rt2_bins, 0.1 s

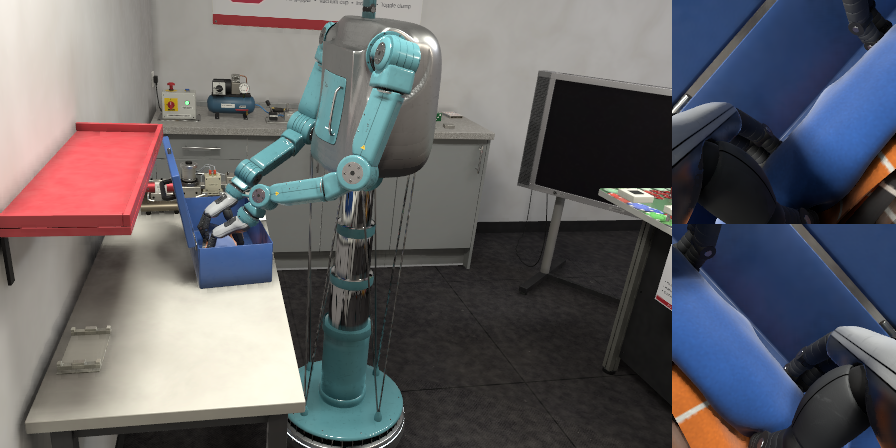R 432 -77 31, 1 0 -100, 99 13 1, 43, tips 16 16 125, 21 74 126, 4 73 125. L 431 88 31, 2 0 -100, -99 14 -2, 40, tips 15 -15 124, 21 -72 126, 4 -70 125. Base. Camera 650 1617 768, -31 -87 -37, -95 31 6

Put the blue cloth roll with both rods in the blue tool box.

0 128 128 128 128 127 128 39 128 118 127 128 136 127 128 134 128 128 128 129 128 127 128 41 128 137 127 128 119 127 128 121 128 128 128 128
